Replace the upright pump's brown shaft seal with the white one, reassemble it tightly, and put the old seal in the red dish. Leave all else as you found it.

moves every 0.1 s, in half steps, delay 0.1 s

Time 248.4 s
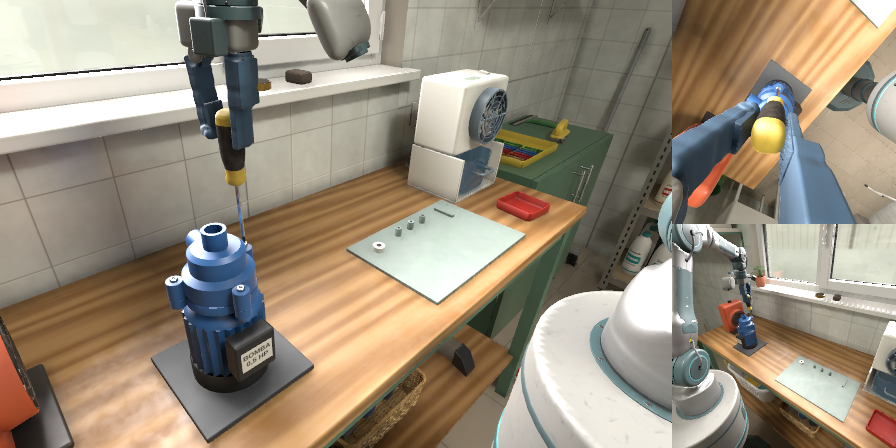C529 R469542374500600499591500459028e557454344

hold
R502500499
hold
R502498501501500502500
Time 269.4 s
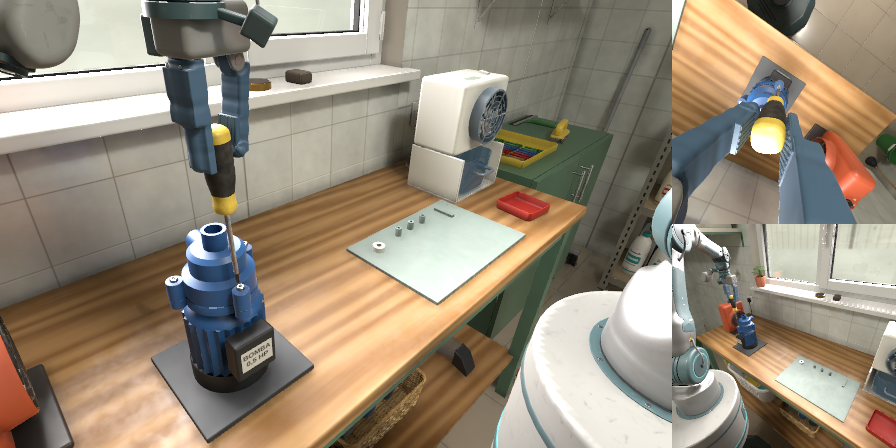C529 R465541351500600499431500427028e557453337

R508496519501624502500
R511496517501624502500
R517496514501620502500
R517498508500610500500
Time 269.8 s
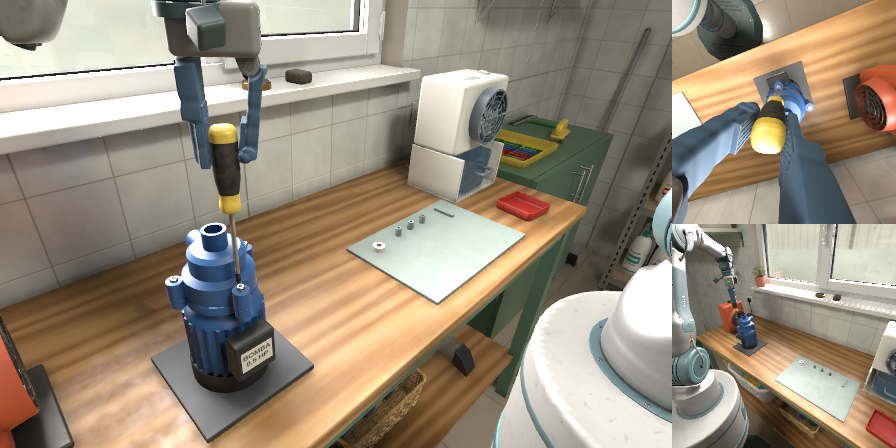C529 R466541355500600499400500498028e557453338

R515500502502596499500
R508500500502558499500
R506498498502522499500
hold
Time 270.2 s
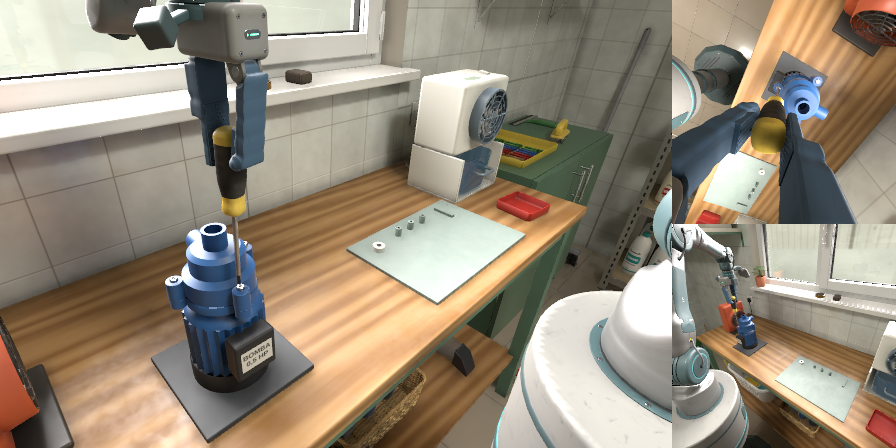C529 R468541356500600500420500560028e559452338

hold
R504502499
R504508499498498501500
R499506498498484501500
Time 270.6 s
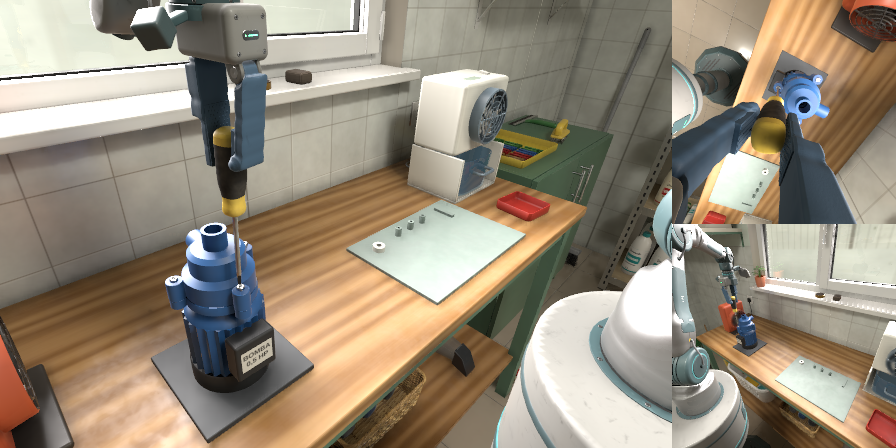C529 R468542356500600500420500560028e559452338

R494502495500464500500
R488500489501430502500
R487500485501400502500
R489500483499382502500
